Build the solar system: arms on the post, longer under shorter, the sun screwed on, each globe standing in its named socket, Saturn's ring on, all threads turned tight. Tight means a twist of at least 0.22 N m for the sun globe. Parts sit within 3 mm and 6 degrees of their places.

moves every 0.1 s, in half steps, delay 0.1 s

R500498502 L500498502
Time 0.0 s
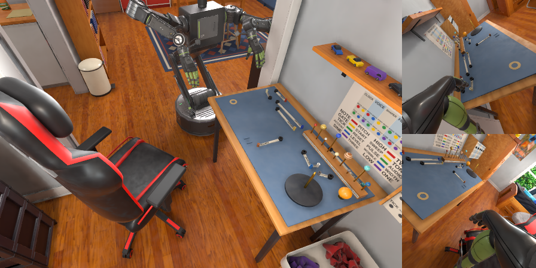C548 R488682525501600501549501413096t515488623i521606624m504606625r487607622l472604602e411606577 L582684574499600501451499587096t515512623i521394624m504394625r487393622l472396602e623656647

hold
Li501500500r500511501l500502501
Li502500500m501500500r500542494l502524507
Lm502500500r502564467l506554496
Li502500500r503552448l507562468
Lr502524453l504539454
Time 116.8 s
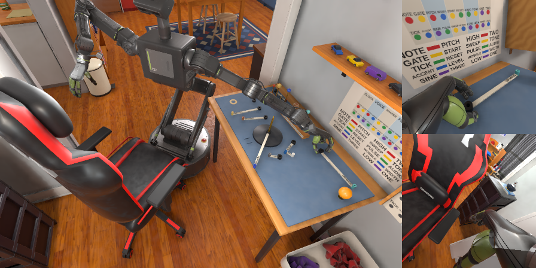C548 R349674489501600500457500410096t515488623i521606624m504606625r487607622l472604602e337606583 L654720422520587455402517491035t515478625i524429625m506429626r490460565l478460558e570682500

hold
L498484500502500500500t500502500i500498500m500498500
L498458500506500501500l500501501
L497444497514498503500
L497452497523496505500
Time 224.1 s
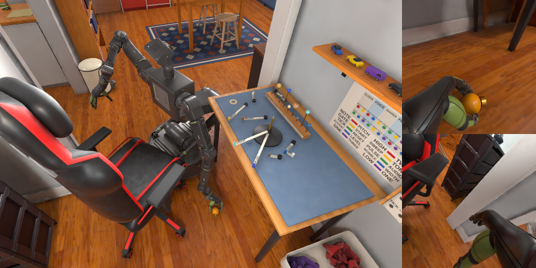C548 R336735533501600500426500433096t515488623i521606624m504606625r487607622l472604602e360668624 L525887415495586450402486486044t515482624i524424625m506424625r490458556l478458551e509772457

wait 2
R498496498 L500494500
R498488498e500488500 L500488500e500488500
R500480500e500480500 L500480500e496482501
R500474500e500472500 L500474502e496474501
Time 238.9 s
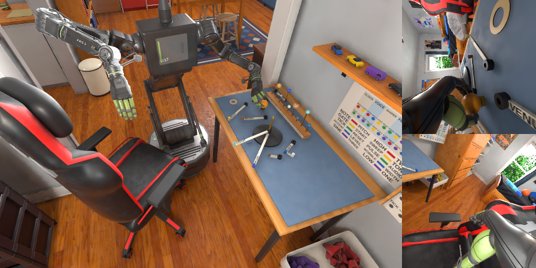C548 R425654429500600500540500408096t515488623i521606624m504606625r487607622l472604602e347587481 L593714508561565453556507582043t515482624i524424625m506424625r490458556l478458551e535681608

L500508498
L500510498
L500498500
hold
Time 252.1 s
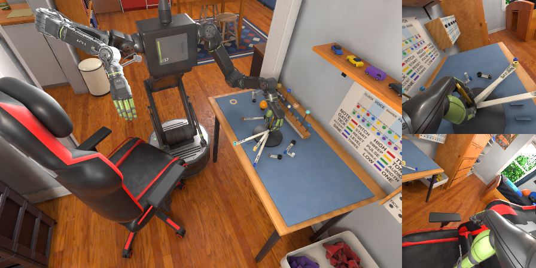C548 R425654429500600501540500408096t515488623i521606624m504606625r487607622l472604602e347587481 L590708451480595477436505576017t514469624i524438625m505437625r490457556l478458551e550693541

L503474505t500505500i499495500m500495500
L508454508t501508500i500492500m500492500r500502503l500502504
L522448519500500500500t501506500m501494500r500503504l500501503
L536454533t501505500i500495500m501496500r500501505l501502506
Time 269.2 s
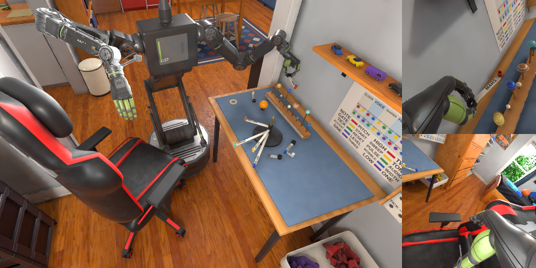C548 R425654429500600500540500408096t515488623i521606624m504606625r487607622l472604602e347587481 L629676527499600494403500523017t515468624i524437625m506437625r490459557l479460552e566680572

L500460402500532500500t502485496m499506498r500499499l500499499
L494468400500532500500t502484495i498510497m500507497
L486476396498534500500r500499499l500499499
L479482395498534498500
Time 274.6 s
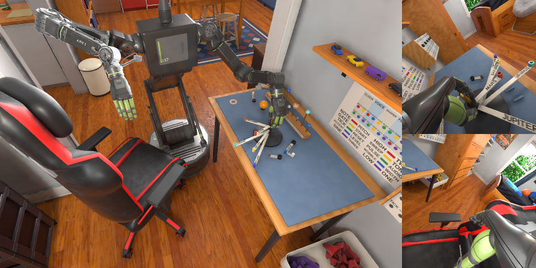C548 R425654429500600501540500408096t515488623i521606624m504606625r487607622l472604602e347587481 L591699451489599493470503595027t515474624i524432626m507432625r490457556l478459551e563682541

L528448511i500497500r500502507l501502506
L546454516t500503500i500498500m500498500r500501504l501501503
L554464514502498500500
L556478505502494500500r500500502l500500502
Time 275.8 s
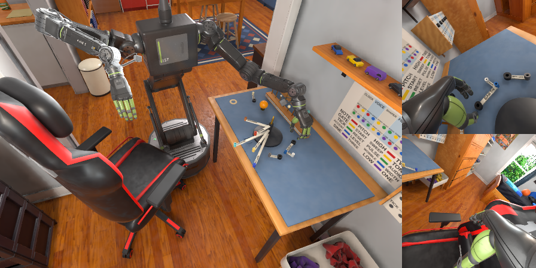C548 R425654429500600501540500408096t515488623i521606624m504606625r487607622l472604602e347587482 L621712438493600496447499585038t515479624i524427626m507427625r490460566l479461560e566667520

L500534500501498496500
L498510502
hold
hold
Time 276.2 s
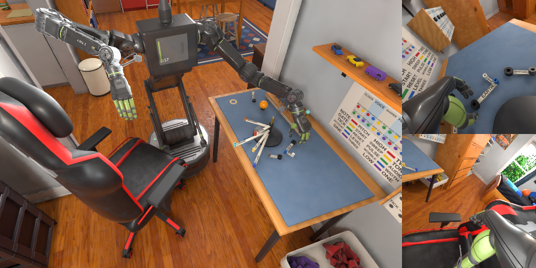C548 R425654429500600501540500408096t515488623i521606624m504606625r487607622l472604602e347587482 L622716438494600497446500584038t515480624i524427626m507427625r490460566l479461560e565668519

hold
hold
L498510500t500497500i499503500m500502500
L496520499t500491499i499505499m500504499r500500499l500500498
L498520500t500496499i500503499m500502499r500499500l500500499
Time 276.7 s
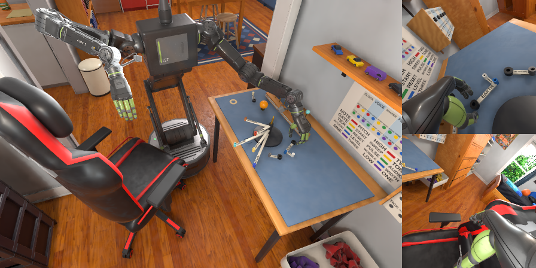C548 R425654429500600501540500408096t515488623i521606624m504606625r487607622l472604602e347587481 L621718438494600497446500584035t515478624i524428626m507428625r490460566l479461560e565668519

L500516502t500491498i500505499m500505499r500499498l500500498
L500508502t500503501i500500501m500500501r500500501l500500501
Li500499501
Lt500505501
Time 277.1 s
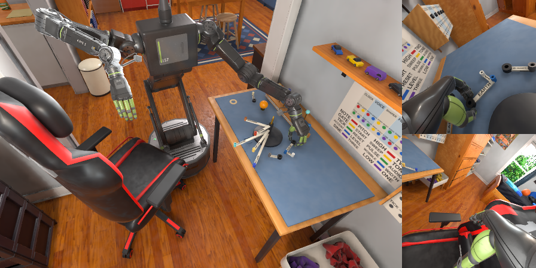C548 R425654429500600501540500408096t515488623i521606624m504606625r487607622l472604602e347587482 L621722438494600497446500584026t515473624i524432625m507432625r490460565l479461559e564668518

Lt500495500i500506500m500505500
Lt500494500
Li500506500
Lt500495500i500506500m500505500
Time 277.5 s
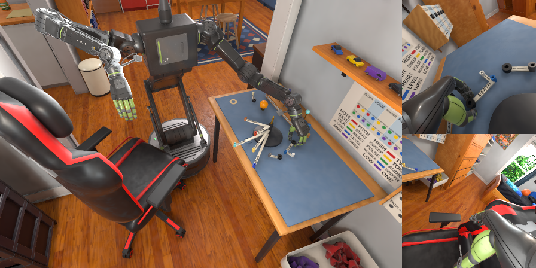C548 R425654429500600501540500408096t515488623i521606624m504606625r487607622l472604602e347587482 L621721438494600497446500584021t515471625i524436626m507435625r490460566l479461560e564668518

Lt499500500i500506500m500505500
Lt500498499i500502499m500501499
Lt501491497i499504498m499503498r500500499l500500499
Lt502483495i499505498m499504498r500500497l501500497
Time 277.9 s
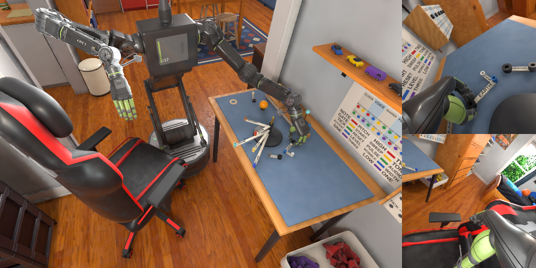C548 R425654429500600501540500408096t515488623i521606624m504606625r487607622l472604602e347587482 L621721438494600497446500584019t515472625i524439626m507437625r490460566l479461560e564668518

L500494502t502481494i499508497m499507497
L500468502r500500497
L498440502i498509497m500508497r500500497l501500498
L488420506500494500500l500500498
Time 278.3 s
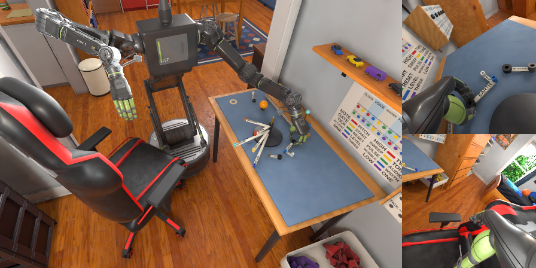C548 R425654429500600501540500408096t515488623i521606624m504606625r487607622l472604602e347587482 L621717438495600496446500584016t515468624i524438625m506437625r490460563l479461557e565668520

L477412513500488500500r500500497l500500498
L463410520500484500500r500500497l500500498
L449414525500482500500
L440418530502480500500t501484495i499510497r500499497l500499498
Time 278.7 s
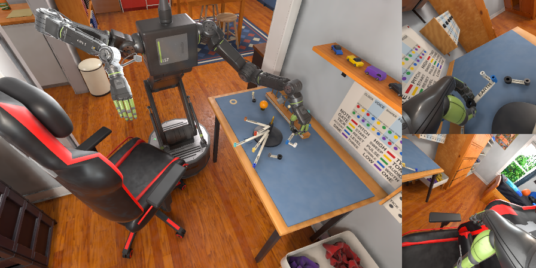C548 R425654429500600501540500408096t515488623i521606624m504606625r487607622l472604602e347587482 L615699441496600496439501579016t515468624i524438625m506437625r490460560l479461554e566672526

L435420533502476500500
L431426534502476500500
L429434533502476500500t502484495i498509497r499499499l500499499
L438452529502478500500
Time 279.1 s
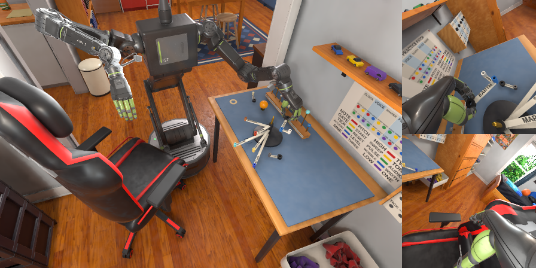C548 R425654429500600501540500408096t515488623i521606624m504606625r487607622l472604602e347587481 L601682448497600496426501567016t515468624i524439625m506437625r490459557l479460552e565674528

L454474522504480501500
L472502514504488501500r500499499l500499499
L488522506502494500500
L498520502
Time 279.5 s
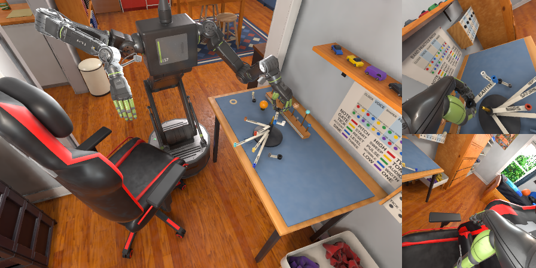C548 R425654429500600501540500408096t515488623i521606624m504606625r487607622l472604602e347587481 L592679452498600497418500558016t515468624i524439625m506437625r490458556l478458551e563677528

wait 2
L500498502
hold
L498500502498500500500
L494504499496500499500
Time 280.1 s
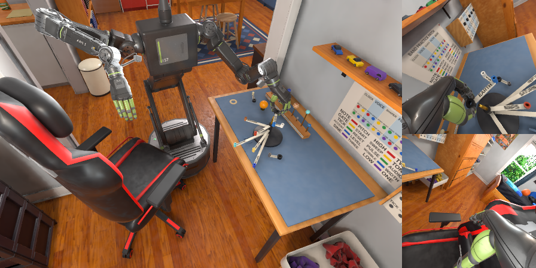C548 R425654429500600501540500408096t515488623i521606624m504606625r487607622l472604602e347587481 L592681452498600497418500557016t515468624i524439625m506437625r490458556l478458551e563677528

L492504498496500499500
L494504499496500499500
L494504499496500499500
L492504498496500499500
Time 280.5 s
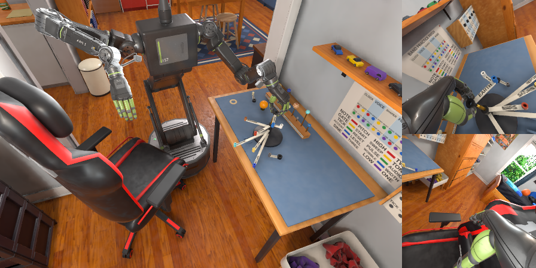C548 R425654429500600501540500408096t515488623i521606624m504606625r487607622l472604602e347587481 L591682451499600494418502557016t515468624i524439625m506437625r490458556l478458551e561679529

L492504498496500499500
L494504499496500499500
L496506499
L498508502
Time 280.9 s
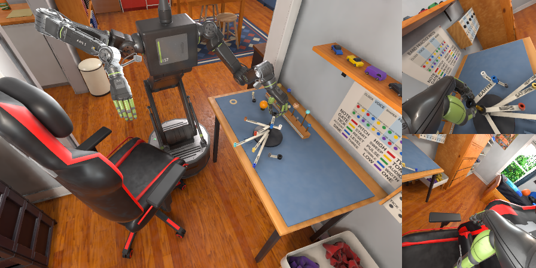C548 R425654429500600501540500408096t515488623i521606624m504606625r487607622l472604602e347587481 L590684450499600492418504557016t515468624i524439625m506437625r490458556l478458551e560681530

L500508502
L500508502
hold
Lt503484496r500499500
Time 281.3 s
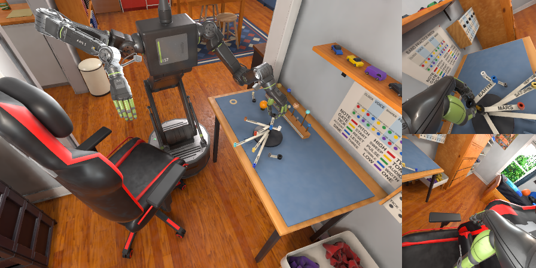C548 R425654429500600501540500408096t515488623i521606624m504606625r487607622l472604602e347587481 L589686451499600492418504557016t515468624i524439625m506437625r490458556l478458551e560682531

hold
hold
L500508502
L500520502
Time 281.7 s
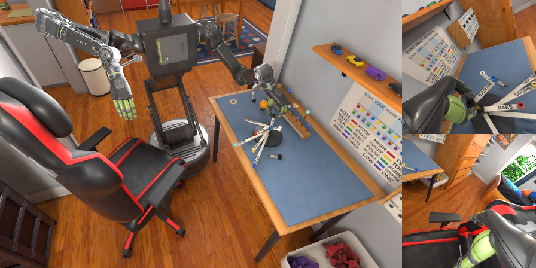C548 R425654429500600501540500408096t515488623i521606624m504606625r487607622l472604602e347587481 L589686450499600492418504557016t516469625i524439625m506437625r490457556l478458551e560682531

L500530502
L500532500
L500534500
L500532502498502500500
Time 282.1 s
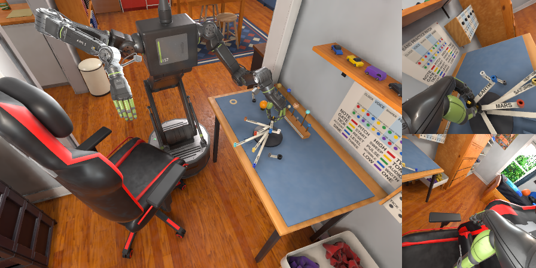C548 R425654429500600501540500408096t515488623i521606624m504606625r487607622l472604602e347587481 L590693450499600492418504557016t516469625i524439625m506437625r490457556l478458551e558685534

L500524502
L500516502
L500508502
hold
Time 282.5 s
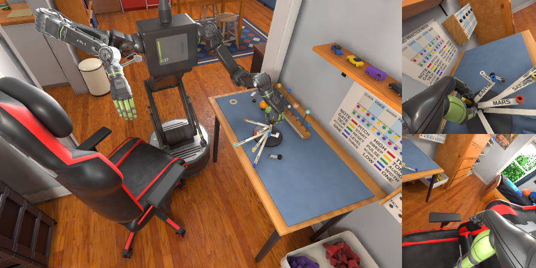C548 R425654429500600501540500408096t515488623i521606624m504606625r487607622l472604602e347587481 L590698451499600491418505557016t516469625i524439625m506437625r490457556l478458551e557686536

hold
Lt501492498i499505499m500504499
L500500500t500499500i500500501m500501500
L500498500t500502500i500498500m500498500
L500494502t500504500i500496500m500496500
L501476504t500508500i500491499m500491500r500501502l500501501
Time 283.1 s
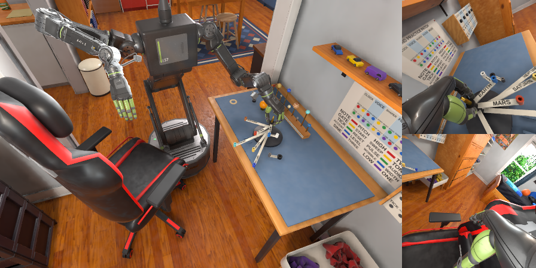C548 R425654429500600501540500408096t515488623i521606624m504606625r487607622l472604602e347587481 L590698450499600491418505557019t515471625i524437626m506436625r490457556l478458551e557686535

L506456510i500491499m500491499r500502504l501503503
L515452524t500504500i500495500m500496500r500501503l500501504
L524454540t500503499i500497500m500498500r500501506l500501503
L533456555500498500500i500498500l500499504
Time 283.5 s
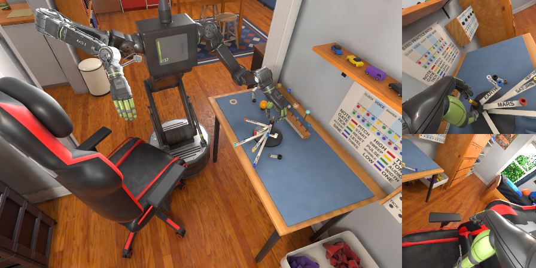C548 R425654429500600501540500408096t515488623i521606624m504606625r487607622l472604602e347587481 L592689454499600491418505557035t515477625i524428625m506428625r490459560l478460554e561683536

L536460566500494500500t500502500m500499500r500501505l501501504
L531466579502490502500r500500502l501501504
L524474592502488502500r500500502
L514490600502484500500
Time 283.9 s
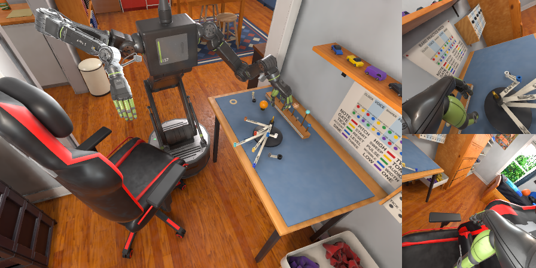C548 R425654429500600501540500408096t515488623i521606624m504606625r487607622l472604602e347587481 L599681469499600491415504553038t515480625i524427625m506427625r490460565l479461559e565682546

L501504603502480500500
L488518600502476502500
L478530596502476502500
L474538588502476502500
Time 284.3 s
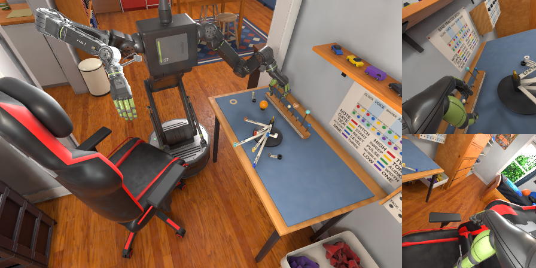C548 R425654429500600501540500408096t515488623i521606624m504606625r487607622l472604602e347587481 L599683491500600491408503539038t515480625i524427625m506427625r490460566l479461559e560687562

L468546587502474502500
L463552584502474502500e437530572
L460558579502474502500
L461560571502474502500
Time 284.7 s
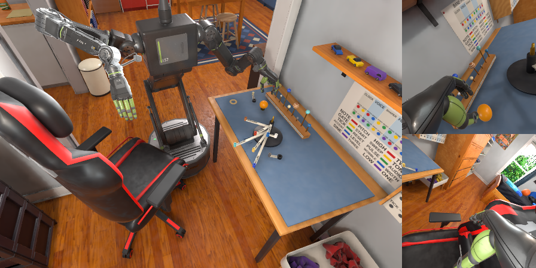C548 R425654429501600501540500408096t515488623i521606624m504606625r487607622l472604602e347587481 L592694510500600492402502521038t515480625i524427625m506427625r490460566l479461559e546694578

L460564567502474502500
L465564554502476502500
L472562541502480502500
L485558521502488500500
